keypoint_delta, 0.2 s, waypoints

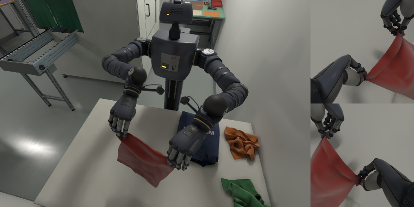R -120 483 280, -26 87 -43, -13 -47 -87, 2, tips 16 38 124, 22 55 127, 5 56 126, -13 47 122, -28 49 109. L 53 482 176, -26 87 -43, 71 47 52, 0, tips 17 -38 125, 22 -53 126, 7 -50 126, -12 -47 122, -27 -49 109. Base. Camera 1767, -1 75 66, 100 1 0

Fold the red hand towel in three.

R500492500499498495501503503t503534483i497478490m500488494r500501500l500501500 L500492500t503463481i497521490m498511494r500499500l500499500 B500500500
